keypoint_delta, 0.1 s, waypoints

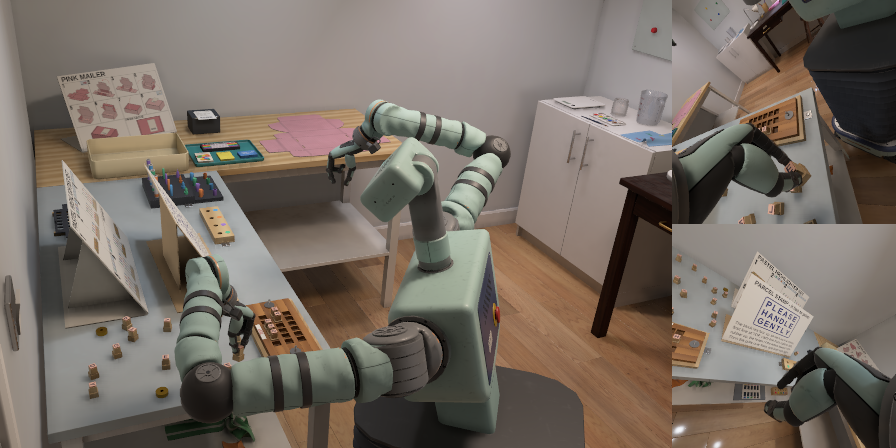R 45 666 1603, 0 100 1, -96 0 29, 10, tips 13 23 104, 13 55 105, 5 36 62. L -155 862 1157, -6 98 -18, -54 -18 -82, 3, tips 14 -28 105, 13 -50 106, 6 -37 56. Base. Camera 970, 2 44 90, 100 -5 0

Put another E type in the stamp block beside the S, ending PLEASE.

R499500499506499499497499502t500500500i500500500m500500500 L516504532500500502499498492t500493498i501507498m500500501 B501501500
